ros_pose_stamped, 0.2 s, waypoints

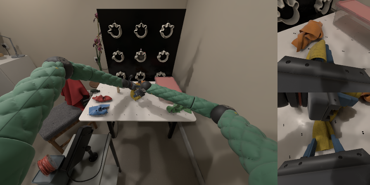R 912 48 36, 48 38 -79, 63 -78 0, 47. L 1051 32 47, 55 -68 -48, -78 -63 0, 4. Base. Head 2 36. Camera 154 3 636, 80 3 -60, 4 -100 0
right_pose: {position: {x: 0.9122, y: 0.0476, z: 0.0363}, orientation: {x: -0.892, y: -0.315, z: -0.305, w: 0.108}}
right_gripper: {position: 0.0468}
left_pose: {position: {x: 1.0508, y: 0.0317, z: 0.0472}, orientation: {x: 0.777, y: -0.372, z: 0.459, w: 0.218}}
left_gripper: {position: 0.0038}
base: {forward: 0.0000, left: 0.0000, turn_left: 0.000}
head: {pan: 0.035, tilt: 0.630}

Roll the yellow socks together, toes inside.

right_pose: {position: {x: 0.9124, y: 0.0476, z: 0.0346}, orientation: {x: -0.892, y: -0.315, z: -0.305, w: 0.108}}
left_pose: {position: {x: 1.0511, y: 0.0320, z: 0.0470}, orientation: {x: 0.777, y: -0.372, z: 0.459, w: 0.218}}
left_gripper: {position: 0.0000}
head: {pan: 0.034, tilt: 0.628}
